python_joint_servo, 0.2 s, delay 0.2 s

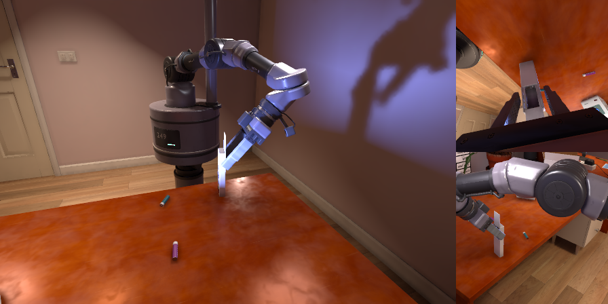R joints -62 73 36 -71 113 88, 426 433 859, 35 -54 -77, 84 54 0, 52. Torso joints 63. Camera 963 692 1126, -84 -39 -38, -43 90 1
arm.servo_j([-1.084, 1.274, 0.636, -1.243, 1.968, 1.532])
arm.gripper.move(0.052)
torso.move(0.063)

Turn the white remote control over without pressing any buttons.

arm.servo_j([-1.082, 1.273, 0.642, -1.241, 1.964, 1.536])
